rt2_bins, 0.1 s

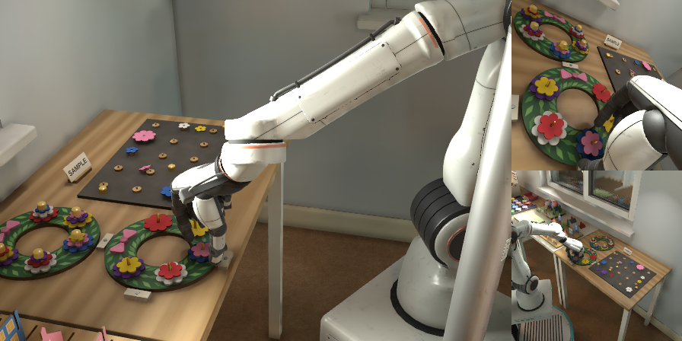R 386 279 35, 0 1 -100, 100 -6 0, 38, tips 21 25 177, 22 108 178, 9 62 104, -14 58 92, -30 56 84. Base. Camera -297 754 683, 64 -57 -52, -67 -74 -2

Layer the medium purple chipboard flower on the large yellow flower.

0 128 128 130 128 128 128 184 128 128 128 128 128 128 128 128 128 128 128 128 128 128 128 128 128 128
